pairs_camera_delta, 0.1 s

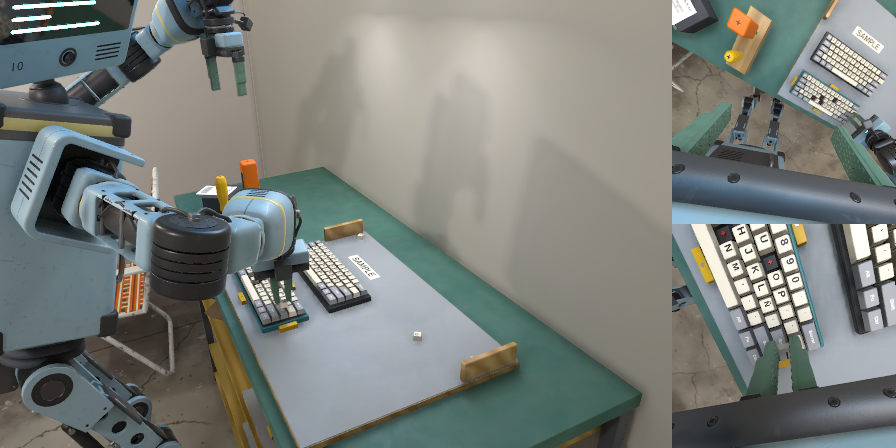R -113 150 1054, 0 83 56, 95 -17 25, 14. L -252 -319 1174, 6 90 43, 66 29 -70, 110. Base. Camera 1516, -5 -90 -43

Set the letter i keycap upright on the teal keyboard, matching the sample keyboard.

R: position x=-11 y=-9 z=+21 rotation rx=-1.3 ry=-22.4 rz=-10.6 grip=-5 | L: position x=+0 y=+0 z=+0
